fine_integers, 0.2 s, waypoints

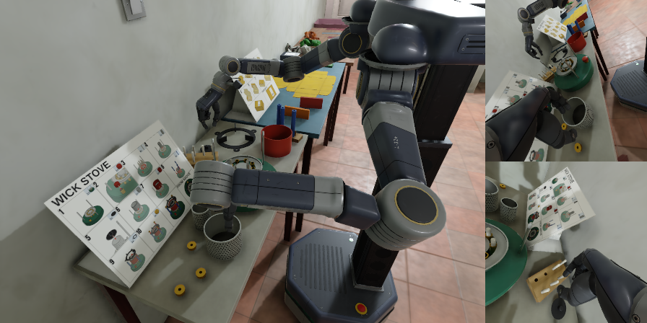R 600 -81 183, 1 1 -100, 72 69 1, 9, tips 16 30 124, 15 64 125, 7 43 74, -10 40 66, -21 39 59. L 405 400 204, 0 0 -100, -25 97 0, 39, tips 15 -20 124, 23 -73 126, 6 -74 126, -10 -40 65, -21 -39 60. Base. Camera 265 828 700, 18 -78 -59, -98 -20 -4
59991,-8061,18259,12297,28897,184,864,1553,3003,12391,1528,6424,12533,660,4311,7397,-971,4031,6605,-2123,3928,5930,40471,39997,20367,-4018,31121,-27,3887,1479,-1969,12438,2332,-7325,12561,619,-7387,12563,-955,-4015,6549,-2126,-3880,5966,0,0,0

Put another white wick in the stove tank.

60477,-8797,13699,11455,29209,18,838,1542,2985,12393,1583,6336,12525,654,4319,7416,-973,4034,6607,-2095,3936,5921,40462,39993,20365,-3983,31125,-16,3897,1438,-1923,12436,2328,-7304,12557,623,-7400,12568,-958,-4017,6509,-2105,-3880,5968,-1,2,-1
